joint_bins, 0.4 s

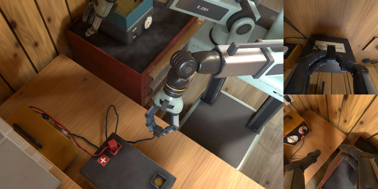R joints 46 116 41 0 -81 90, 435 -569 324, 40 -41 -82, -72 -69 0, 50, tips 0 -34 145, 12 33 147, -12 33 147. L joints -39 103 121 -20 -82 -46, 576 -154 227, 48 5 -87, -9 100 0, 18, tips 0 19 145, 12 -17 146, -12 -17 146. Torso joints 692. Camera 882 12 1030, -40 -31 -86, -60 80 0

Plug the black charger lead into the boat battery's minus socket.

128 128 128 128 128 128 102 128 128 128 128 128 128 128 128 128 162 134 155 146 135 83 7 128 128 128 128 128 128 128 128 128 128
